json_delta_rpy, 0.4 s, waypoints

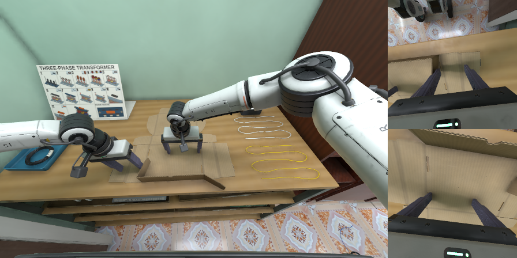R 487 48 16, 15 1 -99, -4 100 0, 128. L 391 256 43, 11 -10 -99, -5 99 -11, 76. Base. Head 0 47. Camera 147 0 529, 68 0 -73, 0 -100 0

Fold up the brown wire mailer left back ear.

{"right": {"position": {"x": -3.0, "y": -1.0, "z": -14.0}, "rotation": {"roll": -0.1, "pitch": 0.5, "yaw": 0.2}}, "left": {"position": {"x": 41.4, "y": 47.2, "z": -1.9}, "rotation": {"roll": 2.5, "pitch": 1.8, "yaw": 0.1}}, "base": {"forward": 0.1, "left": 0.0, "turn_left": 0.0}, "head": {"pan": 0.0, "tilt": -0.1}}
